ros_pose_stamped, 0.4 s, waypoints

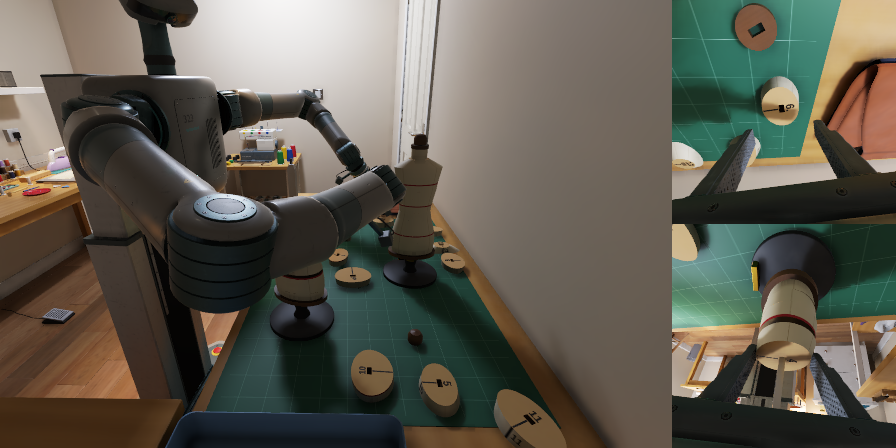R 387 -153 169, -70 18 -69, -25 -97 0, 76. L 585 444 69, 53 14 -84, -27 96 0, 84. Base. Camera 562 -780 528, -13 91 -40, 99 13 -2
right_pose: {position: {x: 0.3865, y: -0.1530, z: 0.1688}, orientation: {x: -0.912, y: 0.115, z: 0.390, w: 0.052}}
right_gripper: {position: 0.0763}
left_pose: {position: {x: 0.5854, y: 0.4444, z: 0.0694}, orientation: {x: -0.129, y: 0.950, z: 0.036, w: 0.282}}
left_gripper: {position: 0.0844}
base: {forward: 0.0000, left: 0.0000, turn_left: 0.000}

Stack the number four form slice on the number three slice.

right_pose: {position: {x: 0.3862, y: -0.1538, z: 0.1609}, orientation: {x: -0.913, y: 0.115, z: 0.388, w: 0.049}}
right_gripper: {position: 0.0715}
left_pose: {position: {x: 0.5853, y: 0.4442, z: 0.0696}, orientation: {x: -0.130, y: 0.950, z: 0.035, w: 0.283}}
